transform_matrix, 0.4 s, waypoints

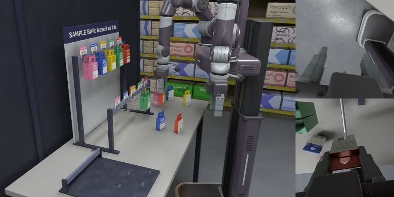R 330 -46 999, 0 0 -100, -29 -96 0, 52. L 136 420 1069, 0 0 -100, 0 -100 0, 66. Base. Camera 403 1412 1480, 1 -94 -35, -100 -1 1
right matrix: 0.958 -0.286 -0.004 0.330 -0.286 -0.958 0.002 -0.046 -0.005 -0.001 -1.000 0.999; gripper: 0.052
left matrix: 1.000 0.001 -0.003 0.136 0.001 -1.000 -0.003 0.420 -0.003 0.003 -1.000 1.069; gripper: 0.066
base: 0.000 0.000 0.000

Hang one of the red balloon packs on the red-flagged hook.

right matrix: 0.936 -0.352 -0.005 0.331 -0.352 -0.936 0.001 -0.052 -0.005 0.000 -1.000 0.997; gripper: 0.050
left matrix: 1.000 0.001 -0.003 0.135 0.001 -1.000 -0.002 0.420 -0.003 0.002 -1.000 1.069
